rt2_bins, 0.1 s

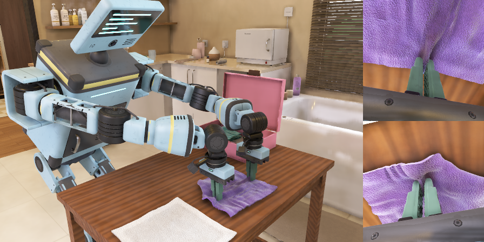R 648 21 737, 1 8 -100, -98 22 1, 5. L 683 202 737, 0 0 -100, -98 22 0, 4. Base. Camera 1095 -743 1287, -58 75 -31, 80 60 -3

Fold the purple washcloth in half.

0 129 128 135 127 127 128 239 129 127 136 128 126 129 255 128 128 128
